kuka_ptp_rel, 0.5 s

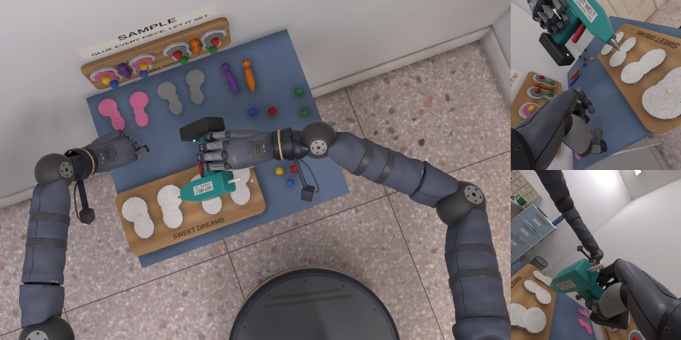R joints 65 12 -69 81 119 -31 -67, 523 202 944, 14 70 -70, -15 71 69, 22, tips 16 26 125, 22 64 125, 5 63 125, -12 62 122, -28 60 109. L joints 77 66 -85 74 122 -61 -83, 576 399 830, 20 5 -98, -25 97 0, 19, tips 17 -23 107, 17 -71 108, 6 -43 74, -10 -40 66, -21 -39 60. Torso joints 599. Base. Camera 318 136 2164, 14 -1 -99, -13 -99 0

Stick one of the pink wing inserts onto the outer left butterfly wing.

R: PTP_REL {A1 0.40, A2 0.49, A3 -0.52, A4 0.37, A5 0.85, A6 0.35, A7 -0.30}
R: GRIP(6.9)
L: PTP_REL {A1 -4.39, A2 -6.87, A3 1.72, A4 -9.76, A5 0.21, A6 14.50, A7 -12.00}
L: GRIP(18.8)
